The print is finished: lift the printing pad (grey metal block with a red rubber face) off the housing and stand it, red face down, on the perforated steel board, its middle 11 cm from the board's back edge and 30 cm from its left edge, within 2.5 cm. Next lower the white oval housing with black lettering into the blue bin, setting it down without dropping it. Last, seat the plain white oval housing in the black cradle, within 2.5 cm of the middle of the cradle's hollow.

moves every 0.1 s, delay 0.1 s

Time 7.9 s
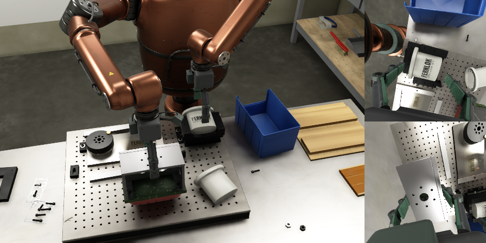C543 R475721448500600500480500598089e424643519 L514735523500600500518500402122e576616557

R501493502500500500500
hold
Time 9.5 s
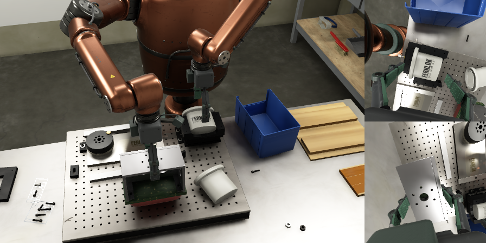C543 R475724448500600500480500598089e424645519 L514734523500600500517500402122e576616557

hold
R501494502
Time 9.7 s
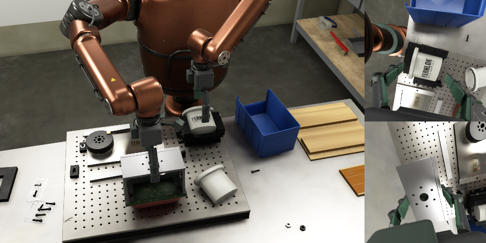C543 R475726449500600500480500598089e424645518 L514734523500600500517500402122e576616557

hold
hold
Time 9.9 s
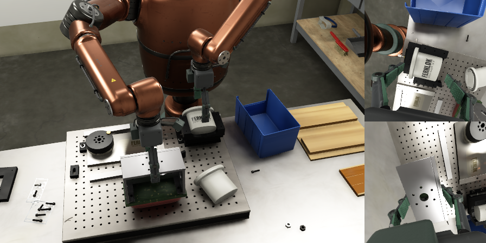C543 R475726449500600500480500598089e424646518 L514734524500600500517500402122e576616557

R500499502500500500519 L500509501500499500500e495502498
R500498502 L500519501
